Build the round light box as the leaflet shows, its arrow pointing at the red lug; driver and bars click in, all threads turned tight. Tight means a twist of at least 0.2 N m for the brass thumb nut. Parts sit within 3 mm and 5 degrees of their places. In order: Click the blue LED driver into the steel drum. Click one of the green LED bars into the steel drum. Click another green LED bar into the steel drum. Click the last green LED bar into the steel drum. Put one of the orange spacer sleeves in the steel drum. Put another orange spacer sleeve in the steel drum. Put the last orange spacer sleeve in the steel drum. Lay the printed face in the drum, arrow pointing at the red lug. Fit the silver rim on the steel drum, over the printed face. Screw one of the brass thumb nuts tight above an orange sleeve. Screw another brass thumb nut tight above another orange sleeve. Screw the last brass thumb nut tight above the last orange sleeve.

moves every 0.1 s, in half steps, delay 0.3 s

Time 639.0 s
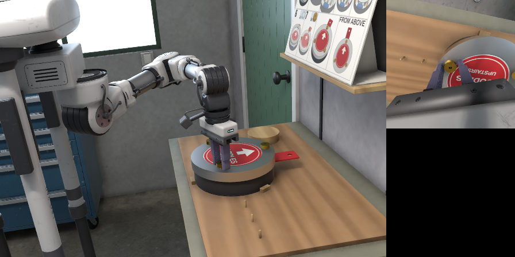C521 R508621491500600500442500581033e476569575

R498500499500382500500e492464498
R500500500500382500500
R500500500498380499500e489462496
R500500500498380499500
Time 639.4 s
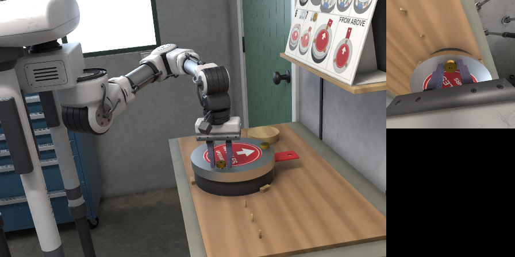C521 R508621491500600501400499508033e475562575

R500500500500382500500e491462495
R500500500499382502500
R500500500497382501500e496494500
R500500500498382499500
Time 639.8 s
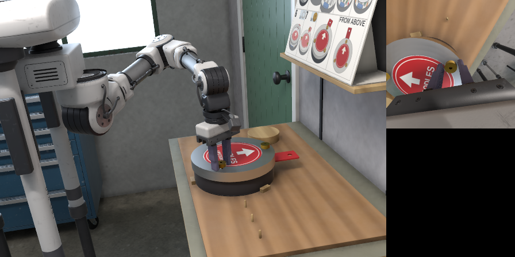C521 R508621491500600500430500428033e473555574

R500500500500382500500e500500500
R500500500500380500500e502504501
R500500500500380500500
R500500500500382500500e502504501
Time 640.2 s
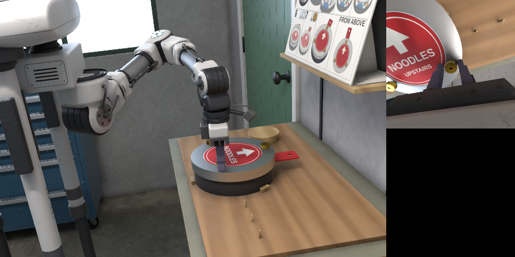C521 R508621491500600499510500400033e472551573

R500500500500382500500
R500500500498390499487
R502500501500430500500
R500500500500474500500
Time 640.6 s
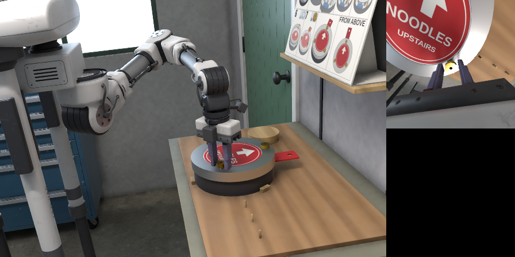C521 R508621491500600500582500443033e472551573

hold
hold
hold
R500500500500500500494
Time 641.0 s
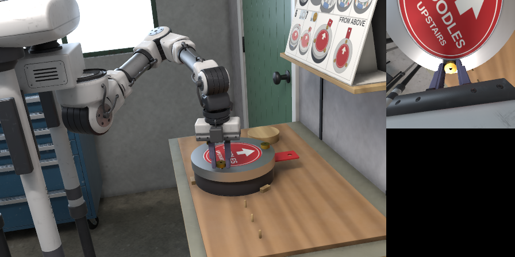C521 R508621491500600500598500482026e471548572

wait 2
R500500500500548500500
R500500500500596500500e506534510
R500500500500618500500
R500500500500618500500e508538507
R500500500500618500500
R500500500500618500500e507532504
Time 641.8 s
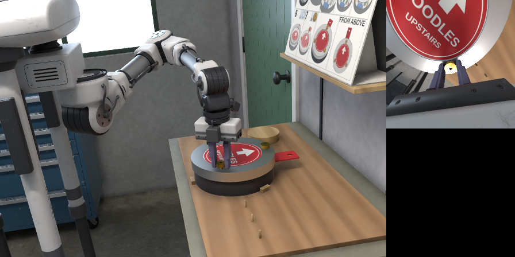C521 R508621491500600500587500450026e472552573

R500500500500618500500
R499500502500620500500
R499500502502620501500e508532502
R499500502502618501500
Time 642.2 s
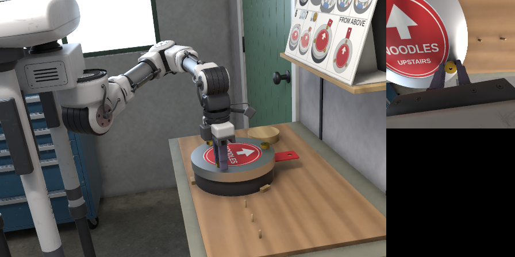C521 R508621490500600499518500402026e474560575

R499500502500618500500e505524498
R499500502500618500500
R499500502501618498500
R501500503501618498500e506528497
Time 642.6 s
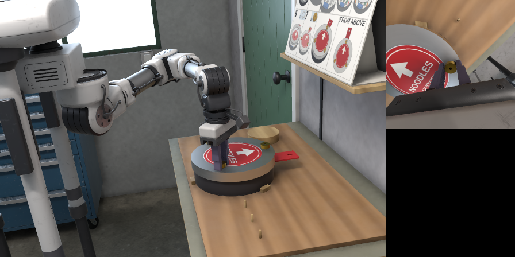C521 R508621490499600500436499423026e475567575

R501500503502620501500
R501500503502620501500e505520498
R501498503501618498500e501502498
R501498503501618498500e495478502
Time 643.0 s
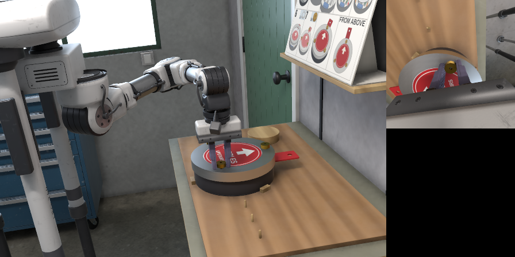C521 R508621490499600500400499499026e477573575

R502498501500618500500
R502498501500618500500e503510499
R502498501501618498500e501508498
R502498501501620498500e497482501
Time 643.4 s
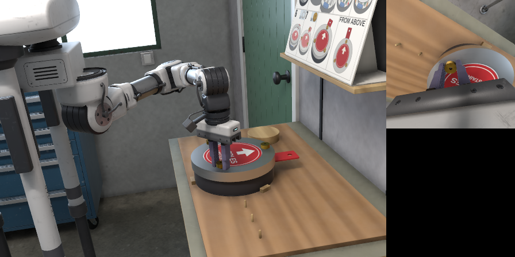C521 R508621490500600500435499576026e477574575

R499498502500620500500e495484502
R500498500500610500510
R499498502500570500508
R500498500500528500500
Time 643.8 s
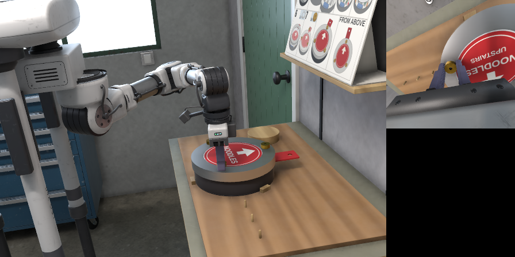C521 R508621491500600500517500599026e477575575

hold
R500500500500492500500
R500502500500450500500e496484503
R500500500500406500500
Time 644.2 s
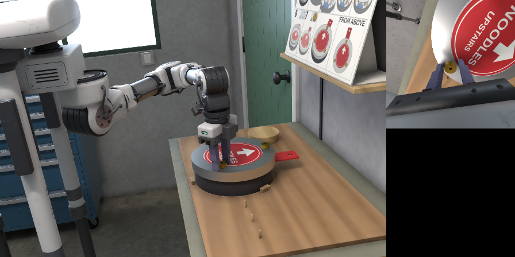C521 R508621491500600500565500576036e477576575

R500500500500386500500
R500500500500382500500e496470500
R500500500500382500500
R499498502500382500500e496472500
